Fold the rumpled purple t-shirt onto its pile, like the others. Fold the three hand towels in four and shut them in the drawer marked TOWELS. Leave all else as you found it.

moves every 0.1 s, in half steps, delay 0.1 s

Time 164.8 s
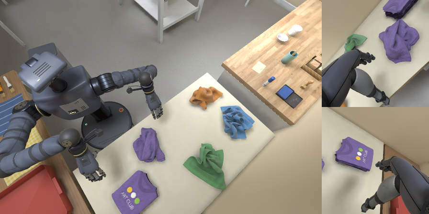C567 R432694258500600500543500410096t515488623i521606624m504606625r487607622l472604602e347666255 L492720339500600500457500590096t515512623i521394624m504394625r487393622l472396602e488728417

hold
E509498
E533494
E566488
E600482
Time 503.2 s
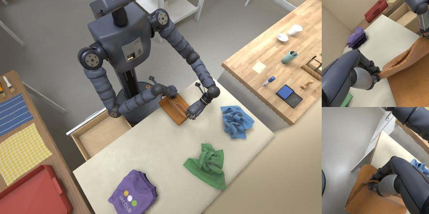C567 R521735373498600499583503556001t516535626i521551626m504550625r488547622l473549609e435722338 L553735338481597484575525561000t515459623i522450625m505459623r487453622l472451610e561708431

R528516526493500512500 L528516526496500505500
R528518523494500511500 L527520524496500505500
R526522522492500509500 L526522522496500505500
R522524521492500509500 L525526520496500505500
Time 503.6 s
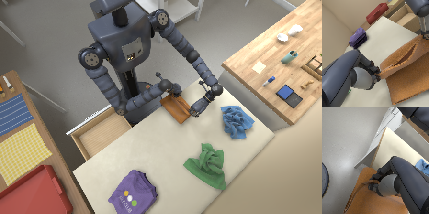C567 R527739379489599493582513555001t516535626i521551626m504550625r488547622l473549609e445721342 L558739343477596482574529560000t515459623i522450625m505459623r487453622l472451610e561709435

R520526519492500509500 L523528519496500505500
R517528517494500511500 L517528517
R515526513495500509500e526486500 L513526513497500503500
R510520510495498506500e520482491 L511520509
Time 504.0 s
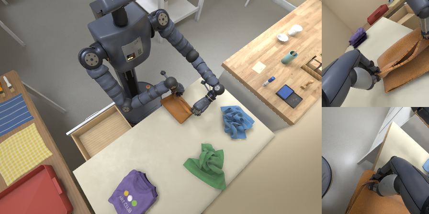C567 R531745382481597488581522554001t516535626i521551626m504550625r488547622l473549609e452719345 L563745347474595480573533560000t515459623i522450625m505459623r487453622l472451610e561711438

R506514505496500505500e513486490 L506514505
R503508503 L503508503
R502502501500500500500
R499500502
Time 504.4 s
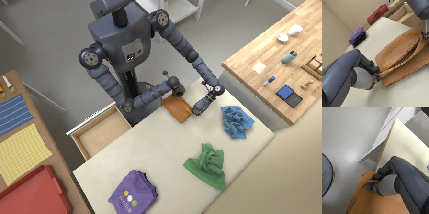C567 R532747383478597486580526554001t516535626i521551626m504550625r488547622l473549609e455716344 L564748348474594479573534559000t515459623i522450625m505459623r487453622l472451610e561712439

hold
hold
hold
Rt501521493i499490497m501498499r499502500l499502501 L500500500499500502500t504473486i497518491m500501498r500497500l499497500
Rt500505497i501505501m500510501r499511501l497510502 Lt501492496i498500499m499489502r499489501l498488501
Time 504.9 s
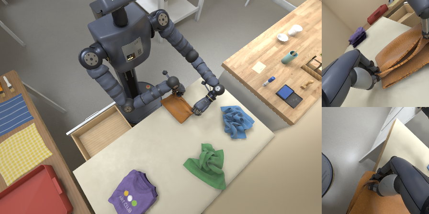C567 R532747383479597486580526554001t516535626i521551626m504550625r488547622l473549609e455716344 L564747348474594479573534559000t515459623i522450625m505459623r487453622l472451610e561712439

Rt499488498i501518501m500521501r499523502l498521502 Lt500516501i500480500m499470504r499472502l499476501
Rt500482499i500525500m500524501r500522500l501525500 Lt500527502i500476500m499470504r499474500l501476500
Rt500481499i500523497m500516499r501514499l501517499 Lt501530502i499480499m500477501r501482499
Rt500490500i500513498m500508499r501509498l502507499 Lt500515500i499483498m500482498l502492499
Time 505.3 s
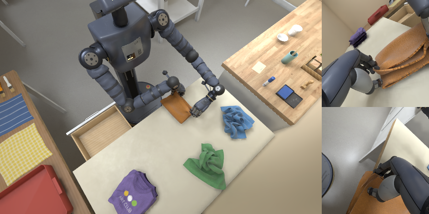C567 R532747383479597486580526554034t515522625i521570627m504572626r487570623l471573611e455716344 L564748348473594478573535559031t515476624i521430626m504431626r486427623l471427610e560712439

Rt500497500i500504500r501507499l501505499 Lt500503500i499489498m501487498r501497499l501495499
Li500492498m501490499
Ri500499500r500502500 Li500498499
Lt500492499i500502501m500499501
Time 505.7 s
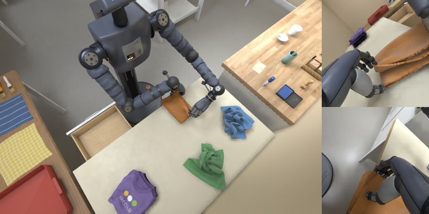C567 R532748383479597486580526554046t515516625i521578626m504577625r488578621l473579609e455716344 L564748348473594478573535559054t515484625i521415623m504416624r487422621l473420609e560712439

Lt501484498i500509502m500505501r500501500l500501500
Lt502475494i499515500m500508500
Lt502476493i499515499m500508499
Lt501488497m500506500r500504500l500504500
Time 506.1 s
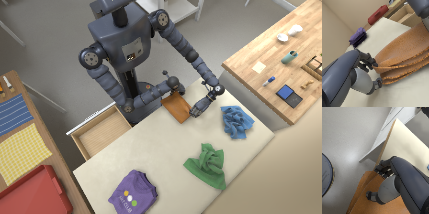C567 R532747383479597486580526554046t515516625i521577625m504577625r488578621l473580609e455716344 L564748348473594478573534559025t516464621i521426624m504422624r487423621l473421609e560712439

Lt499500501i500503500m500504500r500506500l500506500
Lt499507504r500506500l500506500
Lt499507504i500499501m500502501r500505500l500505500
Lt499507503i500498501
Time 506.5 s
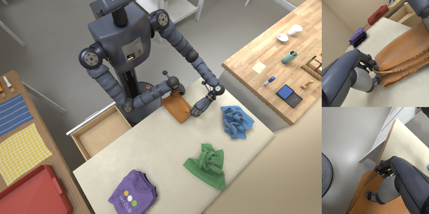C567 R532747383479597486580526554046t515516625i521577625m504577625r488578621l473580609e455716344 L564748348473594478573535559017t516461621i521432624m504426624r487429621l473427609e560712439

Lt499521502i501490501m500496501r500492500l500492500
Li501489501m500495500
R500498500 L500498500i501489501m500495500r500493500
R502496501 L502496501i500494500
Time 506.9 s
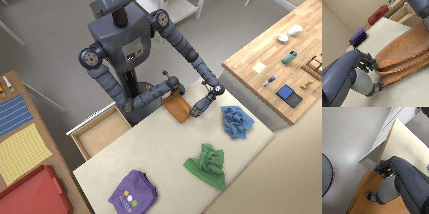C567 R532747383479597486580526554046t515516625i521577625m504577625r488578621l473580609e455716344 L564748348473594478573535559043t515480624i521422626m504422625r487423621l472421609e560712439

R505496504 L503496503i500498500m500501500
R506496505 L505494504i499503500
R506494505 L506494505
R506492505 L506494505i500503500
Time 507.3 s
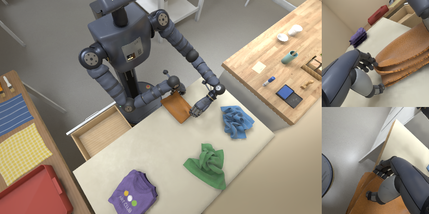C567 R533747384479597486580526554046t515516625i521577625m504577625r488578621l473580609e456716344 L565746348473594478573535559047t515483624i521420626m504423625r487422621l473420609e561711439

R505494504 L503494505
R503496503 L503494503i500502500
L502498501i500501500
hold
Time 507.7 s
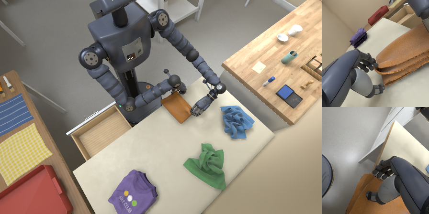C567 R534746385479597486580526554046t515516625i521577625m504577625r488578621l473580609e458715345 L566745349473594478573535559045t515483624i521423626m504423625r487422621l473420609e561711440

hold
hold
R497488500504500493500t500498500i500502500m500503500r500502500l500502500 L502490501501498498500t500498501i500504500m500503500r500502500l500502500
R496476499511500483500t500495500i500505500m500505500r500505500l500505500 L503480503t500496501i500506500m500505500r500505500l500505500
R493468496516500477500 L505470504501498498500t500495500m500505500e512488510
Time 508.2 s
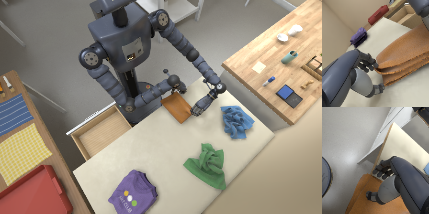C567 R534744385482598488581521555048t515515625i521578625m504579625r488579621l473581609e457716345 L566744349474594479572534560043t515482625i521425626m504425625r487423621l472421609e562711440

R490466497520500472500 L506468505503498497500t500496499i500503499m500501499r500508500l500508500
R489468494520500470500 L508468506503496497500t501488497i500507498m500503499r500508500l500508500
R488474493520500470500 L509472508503494497500t500499500i499500500m500501500r500501500l500501500
R488482490520502470500 L514474509503490497500i500498501r500497500l500497500
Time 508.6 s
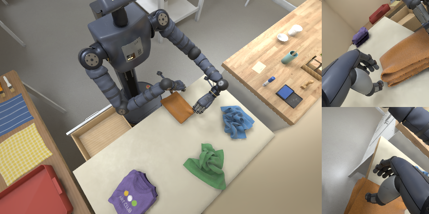C567 R533737384503600502583496556055t515511625i521582625m504582625r488582621l473585609e447720342 L568738351476595480572531562028t516473623i521432624m504429625r487432622l472430609e564708442

R486488489520504470500 L518478510503484497500l500496500
R484492484520504470500 L521482509504478498500
R482492480518506468500 L525484510505476497500t500501500
R481494476518506468500 L528484510505476497500
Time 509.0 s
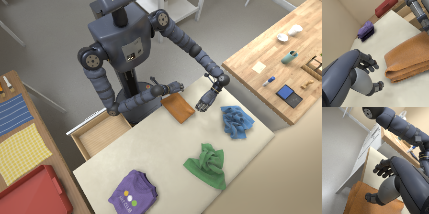C567 R531734382526595516580469551056t515511625i521582625m504582625r488583621l473585609e432726342 L572733353481596479563528572033t515477624i521429626m504429625r487428622l472426609e566707447

R480496473520506470500 L534486510504474495500
R482498472520506470500e424506505 L536488509504474495500
R482500475518506468500e429500504 L538488511505474497500
R485502477518508468500e437500508 L536488509505474497500
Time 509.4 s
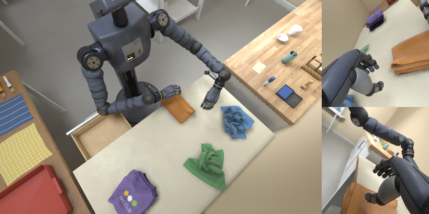C567 R527732377549583527572444542056t515511625i521582625m504582625r488583621l473585609e415729344 L580730355488597480549523584034t515477624i521429626m504429625r487428622l472426609e567706452

R487502479517510470500 L538490508504474495500
R490504481509520479500 L538490508503474497500
R493506486505530488500 L541490507503472500500
R494506492502536491500 L542490506503472500500
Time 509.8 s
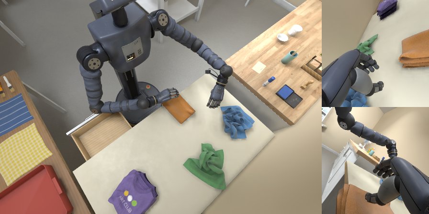C567 R525733372566570527564429527056t515511625i521582625m504582625r488583621l473585609e402730347 L588728357494598481532520593034t515477624i521429626m504429625r487428622l472426609e569704456

R494508492502536491500 L543490504501470498500
R495510491501536493500 L544490503501470498500
R496512492501536493500 L546492501503472500500
R498514493501534493500 L546492501501474498500
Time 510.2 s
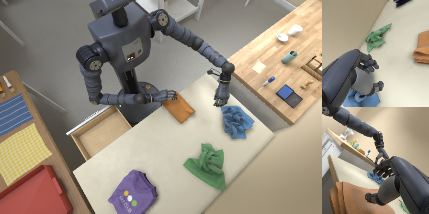C567 R525734369575565509565424509056t515511625i521582625m504582625r488583621l473585609e396735366 L598726357498598482511518598034t515477624i521429626m504429625r487428622l472426609e570702458

R498514493499530494500 L540494502501476498500
R498512496501524496500 L531496500500480500500
R500510497501516496500 L523496498500486500500
R501506498500508497500e500500518 L511498499
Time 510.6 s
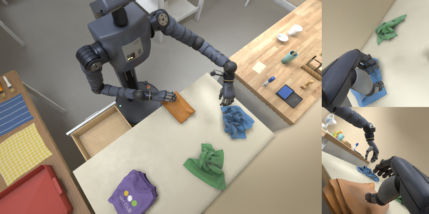C567 R524737368578562494562422495056t515511625i521582625m504582625r488583621l473585609e395737387 L606725358501598482494518598034t515477624i521429626m504429625r487428622l472426609e571701457

hold
hold
R499498502
B499500500
B490500500
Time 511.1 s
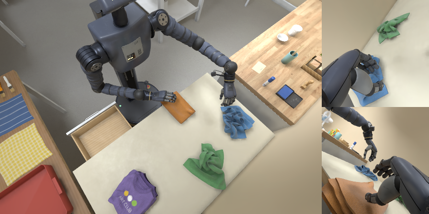C567 R524737368579561492561421494056t515511625i521582625m504582625r488583621l473585609e395737389 L607725358501598482493518598034t515477624i521429626m504429625r487428622l472426609e571701457

B475500500
B462500500
B458500500
L496494505 B463500500
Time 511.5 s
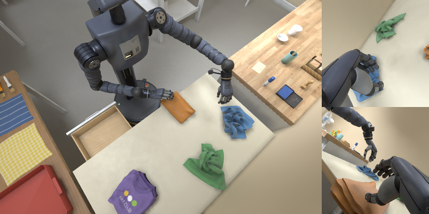C567 R519738374578562492561421494056t515511625i521582625m504582625r488583621l473585609e389737396 L602726364501599483493517598034t515477624i521429626m504429625r487428622l472426609e565701464

B478500500
hold
hold
hold
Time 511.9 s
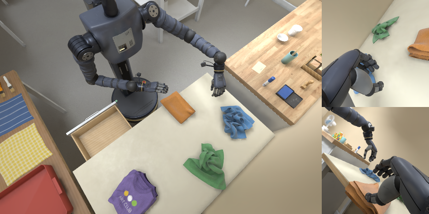C567 R512737383579561492561421494056t515511625i521582625m504582625r488583621l473585609e383737404 L595725373502598482493518598034t515477624i521429626m504429625r487428622l472426609e558701472

hold
hold
hold
hold
